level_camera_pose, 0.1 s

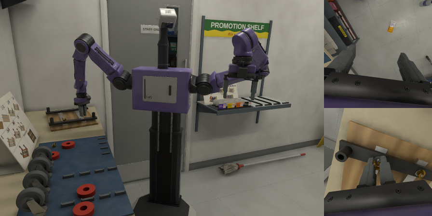R -538 478 1487, 0 100 0, -51 0 -86, 14. L 307 193 873, 0 100 0, 98 0 -21, 94. Base. Camera 550, 0 27 96, 100 -2 0
R365619622500600500449500414014 L577548468500600500598500479094 B500500500

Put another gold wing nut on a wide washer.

R366622622500600500449500414000
